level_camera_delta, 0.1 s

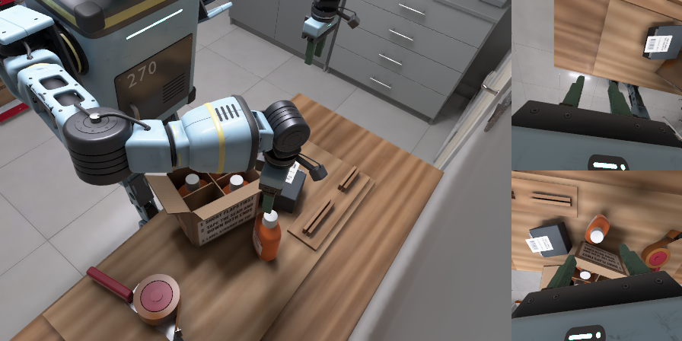R 91 663 464, 1 100 0, -32 0 -95, 80. L 218 608 920, 0 100 -1, -61 0 -79, 44. Base. Camera 938, 6 78 62, 100 -8 0

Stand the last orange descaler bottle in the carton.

R505511498499496501500 L500500500 B500500500
